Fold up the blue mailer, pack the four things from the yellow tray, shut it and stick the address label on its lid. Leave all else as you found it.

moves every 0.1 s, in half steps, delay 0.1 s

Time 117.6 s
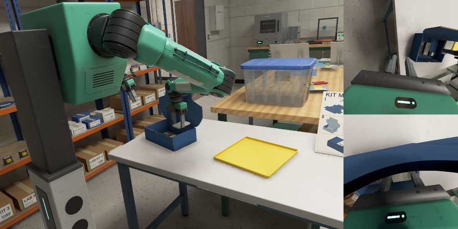C519 R499628569500600500563500422054e541557486 L439606628535593485559466427026e335519622

hold
R500516500
R500536500500498500500
R500554498
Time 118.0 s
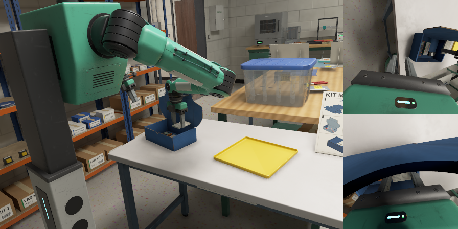C519 R499630569500600500563500422054e540559487 L439606628535593485559466427026e335519621

R502562498
R500568496
R500566496e477522506
R500548496
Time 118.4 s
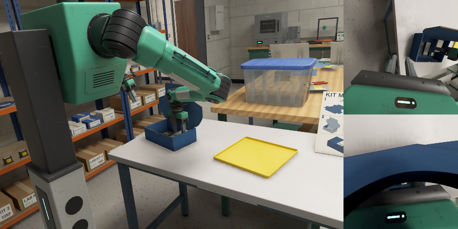C519 R499642570500600499563500423054e537563487 L439606628535593485559466427026e335519621

R502528498
R500512498
hold
hold
